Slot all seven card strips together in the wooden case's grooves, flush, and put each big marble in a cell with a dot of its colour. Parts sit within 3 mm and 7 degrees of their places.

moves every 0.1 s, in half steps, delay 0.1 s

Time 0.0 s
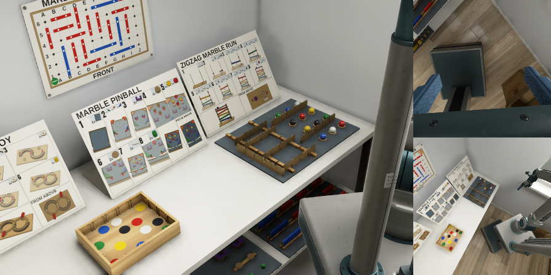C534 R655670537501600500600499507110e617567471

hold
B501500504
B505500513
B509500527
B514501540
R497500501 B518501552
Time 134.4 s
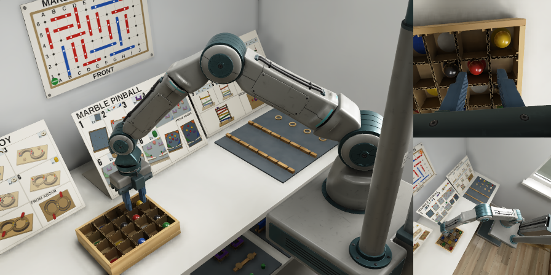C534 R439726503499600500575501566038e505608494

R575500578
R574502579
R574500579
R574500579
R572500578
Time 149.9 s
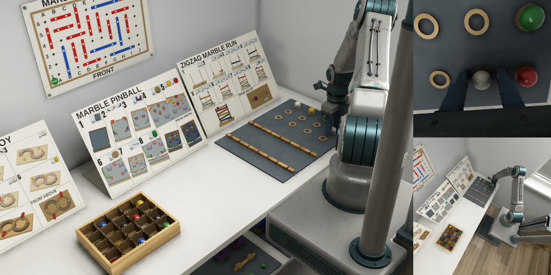C534 R604741602500600500575500566028e607611550

hold
hold
R500494500
R500468500
R493440496
R472428481
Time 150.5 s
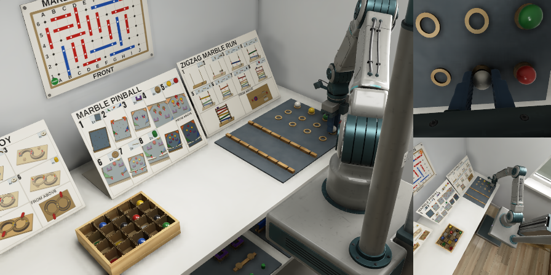C534 R604736602500600500575500566023e607606547

R448432462
R426454449
R413480439
R408496435
R408500435
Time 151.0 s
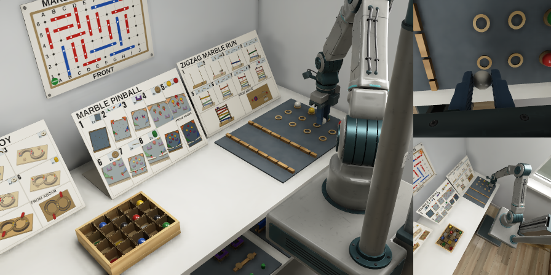C534 R586724590500600500575500566023e594592539

R408500435e446478484
R411500435
R411500435
R408502435
R408502435
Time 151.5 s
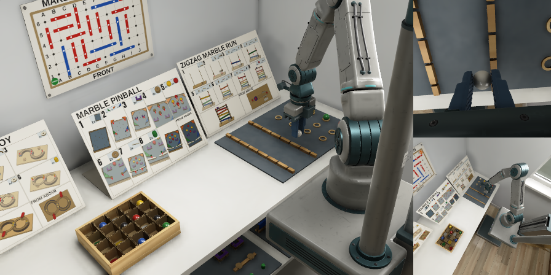C534 R561724572500600500575500566023e576587534

R410500437
R408500435
R409502434
R409502434
R410500437
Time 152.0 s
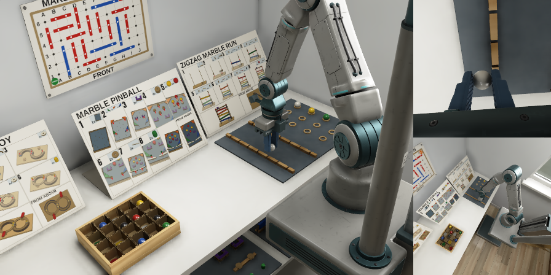C534 R536725554500600500575500566023e557585526

R410500437
R408500435
R409500434
R411500435
R410500437
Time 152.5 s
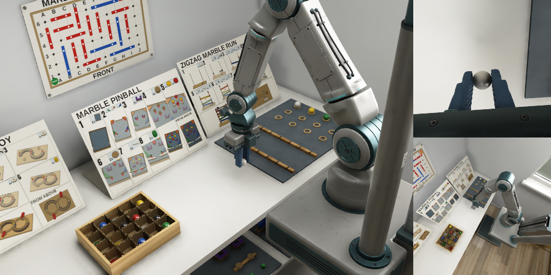C534 R511725537500600501575500566023e539586515

R410502437
R408502435
R409500434
R409500434
R410500437498500499500
